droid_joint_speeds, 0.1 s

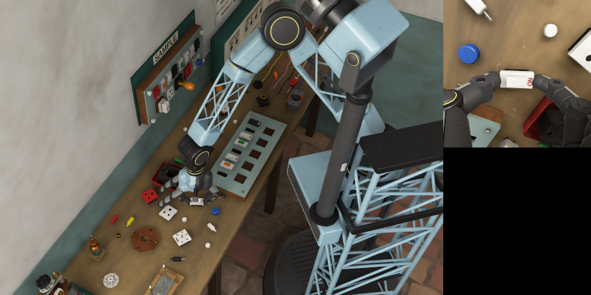R joints -46 40 37 119 -42 35 38, 202 548 832, 0 0 -100, 28 96 1, 42, tips 0 -34 176, 30 121 160, 0 31 178, -30 122 159. Torso joints 462. Camera -799 734 2347, 61 -17 -77, -26 -97 1

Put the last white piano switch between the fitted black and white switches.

[0.11, -0.12, 0.11, 0.03, 0.11, 0.09, -0.10, 0.83, 0.000, 0.000, 0.000, 0.000, -0.023, 0.011, 0.000, 0.000, 0.000, 0.000, -0.030, 0.019, 0.001]
